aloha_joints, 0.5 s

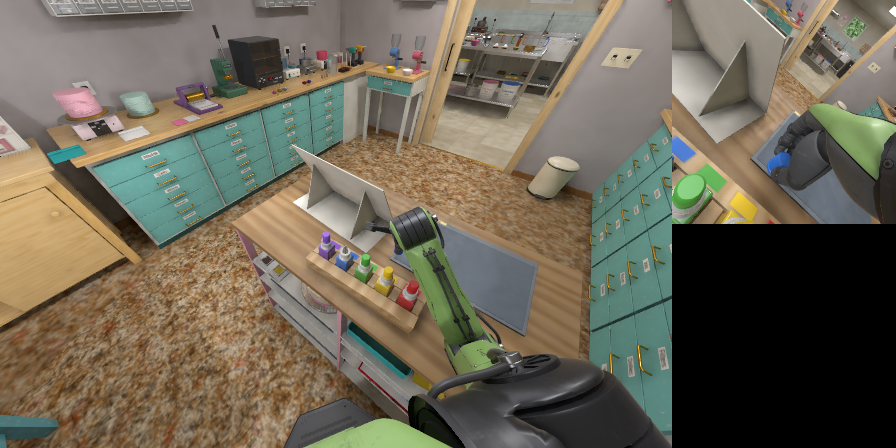R joints 12 27 130 -113 44, 456 -318 160, 3 -3 -100, 73 -68 4, 16, tips 16 31 124, 24 61 125, 5 62 126, -10 43 56. Torso joints 749. Base. Head -17 46. Camera 127 -24 666, 66 -21 -72, -30 -95 0
[0.213, 0.470, 2.266, -1.974, 0.770, 0.17, 0.016, 0.031, 0.124, 0.024, 0.061, 0.125, 0.005, 0.062, 0.126, -0.010, 0.043, 0.056, 0.749, 0.000, 0.000, 0.000, -0.301, 0.801]

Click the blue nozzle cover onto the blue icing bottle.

[0.353, 0.179, 2.269, -1.968, 0.269, 0.01, 0.017, 0.050, 0.118, 0.022, 0.052, 0.122, 0.005, 0.052, 0.121, -0.010, 0.042, 0.057, 0.749, 0.000, 0.000, 0.000, -0.301, 0.800]
